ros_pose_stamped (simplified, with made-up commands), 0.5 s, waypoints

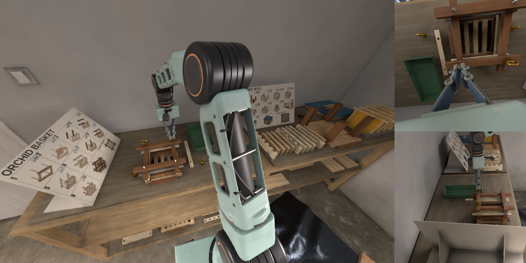R 541 136 169, 0 0 -100, -19 98 0, 5. Base. Camera 3 116 630, 75 -17 -64, -22 -98 0
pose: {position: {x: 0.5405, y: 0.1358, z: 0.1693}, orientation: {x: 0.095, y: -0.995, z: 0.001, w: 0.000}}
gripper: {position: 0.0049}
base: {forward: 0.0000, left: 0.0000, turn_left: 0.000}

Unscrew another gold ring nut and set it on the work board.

pose: {position: {x: 0.5399, y: 0.1369, z: 0.1694}, orientation: {x: 0.629, y: -0.778, z: 0.000, w: 0.000}}
gripper: {position: 0.0003}
